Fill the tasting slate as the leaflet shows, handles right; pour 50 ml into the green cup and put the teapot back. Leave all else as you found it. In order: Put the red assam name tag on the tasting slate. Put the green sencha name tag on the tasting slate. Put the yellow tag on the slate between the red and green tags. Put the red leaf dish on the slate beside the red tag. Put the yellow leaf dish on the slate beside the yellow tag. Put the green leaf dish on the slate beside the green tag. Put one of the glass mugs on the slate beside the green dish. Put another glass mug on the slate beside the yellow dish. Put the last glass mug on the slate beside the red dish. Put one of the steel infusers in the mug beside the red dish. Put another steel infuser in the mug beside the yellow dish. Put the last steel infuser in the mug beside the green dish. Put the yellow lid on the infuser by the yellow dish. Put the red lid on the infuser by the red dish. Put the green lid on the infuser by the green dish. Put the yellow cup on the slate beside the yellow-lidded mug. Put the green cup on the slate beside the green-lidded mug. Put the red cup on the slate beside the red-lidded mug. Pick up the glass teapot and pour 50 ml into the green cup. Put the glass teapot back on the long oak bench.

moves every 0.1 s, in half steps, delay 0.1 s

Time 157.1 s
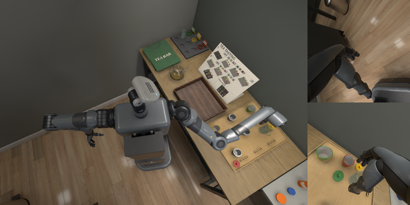C565 R686751329499600500593501536069t517504624i527590625m506589625r487540567e581721290 L352829307553585493572460557096t517513622i529394623m506393625r482393621e341693307

R558516465499530497500
R539532475499520497500
R522538487498510499500
R509536496498504499500
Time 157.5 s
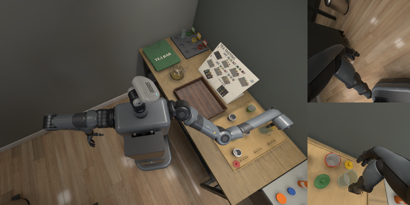C565 R695756323499600500598501521069t517504624i527590625m506589625r487540567e585719296 L352829307552585493572460557096t517513622i529394623m506393625r482393621e341693307

R501520498
R498508499
hold
hold
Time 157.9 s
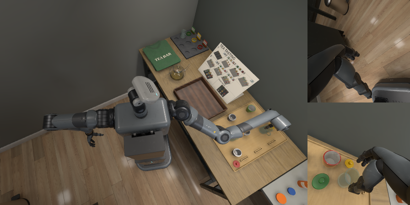C565 R696759323500600500598500520069t517504624i527590625m506589625r487540567e585720297 L352829307552585493572460557096t517513622i529394623m506393625r482393621e341693307

R497510501
R497522501
R498532499
R498534499
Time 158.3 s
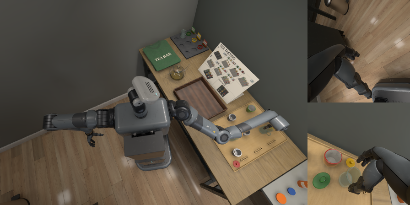C565 R695763323500600500598500520069t517504624i527590625m506589625r487540567e584721297 L352829307552585493572460557096t517513622i529394623m506393625r482393621e341693307

R498530499
R498522499
R500512500
R500504500
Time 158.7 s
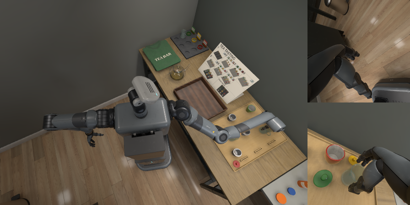C565 R695768323500600500598500520069t517504624i527590625m506589625r487540567e584723298 L352829307552585493572460557096t517513622i529394623m506393625r482393621e341693307

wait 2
Rt500502500m500497500
Rt500505500i500498500m500495500
Rm500495500
Rt500504500i500498500m500495500
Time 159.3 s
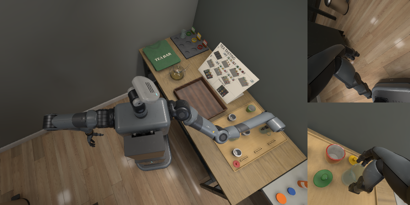C565 R695768323500600500598500520064t517507624i527589625m506586625r487540567e584723298 L352829307552585493572460557096t517513622i529394623m506393625r482393621e341693307

Rt500504500i500498500m500495500
Rt500504500i500497500m500495500
Rt500504500m500495500
Rt500499500i500497500m500495500
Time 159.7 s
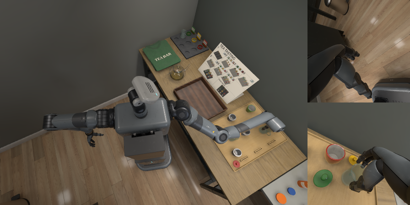C565 R695768323500600500598500520055t517511624i527586625m506580625r487540567e584723298 L352829307552585493572460557096t517513622i529394623m506393625r482393621e341693307

Rm500500499
Ri500497500
Ri500497500m500501500
Ri500496499
Ri500496499
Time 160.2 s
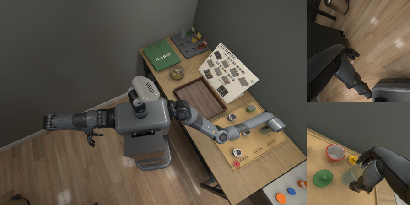C565 R695768323500600500598500520054t517509624i527580625m506580625r487540567e584723298 L352829307552585493572460557096t517513622i529394623m506393625r482393621e341693307

Ri500495500
Ri500495500
Rt500501500i500500501m500499500
Rt500508500i500498500m500496499r500500499
Rt501514499i500495499m500494498r500500497
Rt501517498i499492498m500493498
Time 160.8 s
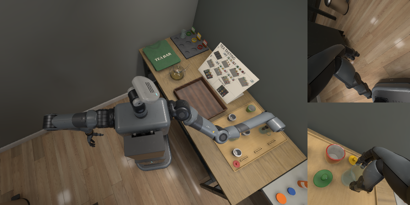C565 R695768323500600500598500520050t517511624i526577625m506578624r487540565e584723298 L352829307552585493572460557096t517513622i529394623m506393625r482393621e341693307

Rr500500497
Rt501517498i499491499m500491499r500500497
Rt501516498r500500497
Rr500500497
R500496500m500491498r500500497
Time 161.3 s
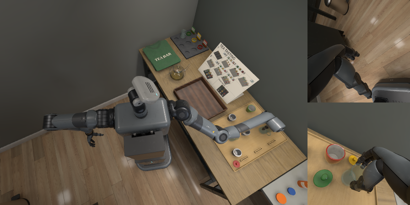C565 R695768323500600500598500520049t516512624i526577625m506578625r487540561e584723298 L352829307552585493572460557096t517513622i529394623m506393625r482393621e341693307

R500482500
R497464501r500501498
R486444506
R472432511
